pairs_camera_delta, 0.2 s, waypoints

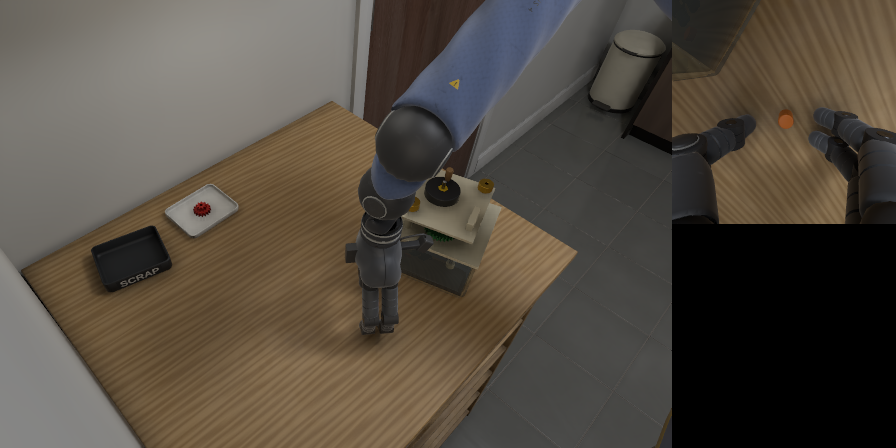R 59 133 864, -3 67 74, 13 74 -66, 64, tips 0 -44 177, 15 44 179, -15 41 178. Base. Camera 754, 3 -67 -74

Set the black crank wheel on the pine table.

position x=+0 y=+0 z=-1 rotation rx=-0.3 ry=+0.1 rz=-0.2 grip=+3 thumb thumb_x=+0 thumb_y=-1 thumb_z=+0 index index_x=+0 index_y=+1 index_z=+0 middle middle_x=+0 middle_y=+3 middle_z=+0 | base forward=+0 left=+1 turn_left=+0.0
